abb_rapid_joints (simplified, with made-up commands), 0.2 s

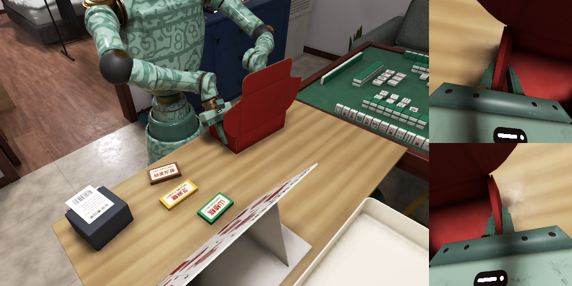R joints 89 26 -114 103 61 -80 125, 536 -114 810, 53 -5 -84, -10 -100 -1, 9. L joints 57 26 -66 97 62 -100 87, 549 108 814, 44 -1 -90, -9 -100 -3, 28. Torso joints 297. Base. Camera 1080 -636 1442, -58 49 -65, 68 73 -5
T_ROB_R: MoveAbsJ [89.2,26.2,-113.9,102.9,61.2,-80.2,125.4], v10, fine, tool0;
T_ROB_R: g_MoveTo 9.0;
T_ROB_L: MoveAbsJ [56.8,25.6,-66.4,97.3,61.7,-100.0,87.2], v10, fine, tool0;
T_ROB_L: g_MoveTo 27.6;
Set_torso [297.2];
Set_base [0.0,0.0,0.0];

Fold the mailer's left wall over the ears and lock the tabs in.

T_ROB_R: MoveAbsJ [89.2,26.6,-113.8,103.3,61.0,-79.7,125.0], v10, fine, tool0;
T_ROB_R: g_MoveTo 0.0;
T_ROB_L: MoveAbsJ [55.5,25.7,-68.0,98.5,53.4,-100.0,90.7], v40, fine, tool0;
T_ROB_L: g_MoveTo 17.6;
